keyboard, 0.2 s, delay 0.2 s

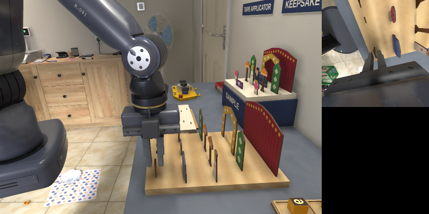R -32 280 391, 0 100 -1, 100 0 1, 14. Base. Camera 336, -2 37 93, 100 7 0

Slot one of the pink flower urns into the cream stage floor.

> f3
